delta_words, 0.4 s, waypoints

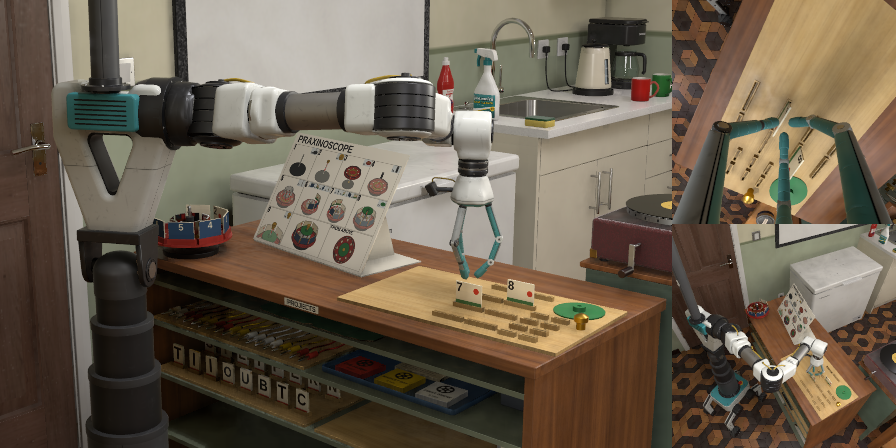R 269 637 2096, 0 100 0, 64 0 77, 17, tips 0 -15 199, 13 8 199, -13 8 199. Base. Camera 1543, 0 25 97, 100 0 0

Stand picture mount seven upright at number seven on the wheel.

R right 1 down 28 near 1 tipaway 0 open 1t500500500i500500500m500500500 B500500500
